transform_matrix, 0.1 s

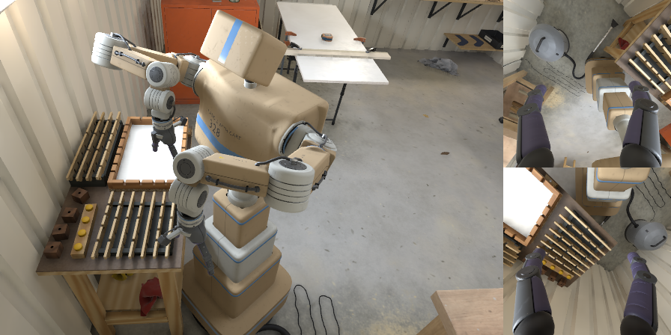R 258 -120 344, 0 0 -100, 0 100 0, 126, tips 0 -74 146, 0 74 147. L 403 212 335, 0 0 -100, 0 -100 0, 126, tips 0 75 146, 0 -74 147. Base. Camera 680 630 1137, -54 -48 -69, -72 69 8
right matrix: -1.000 0.002 -0.003 0.258 0.002 1.000 -0.001 -0.120 0.003 -0.001 -1.000 0.344; gripper: 0.126; thumb: 0.000 -0.074 0.146; index: 0.000 0.074 0.147
left matrix: 1.000 0.000 -0.001 0.403 0.000 -1.000 -0.002 0.212 -0.001 0.002 -1.000 0.335; gripper: 0.126; thumb: 0.000 0.075 0.146; index: 0.000 -0.074 0.147
base: 0.000 0.000 0.000

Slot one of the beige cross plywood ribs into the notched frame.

right matrix: -1.000 0.002 -0.001 0.258 0.002 1.000 0.000 -0.119 0.001 0.000 -1.000 0.344
left matrix: 1.000 0.000 -0.001 0.404 0.000 -1.000 -0.001 0.213 -0.001 0.001 -1.000 0.335
base: 0.002 0.001 0.087
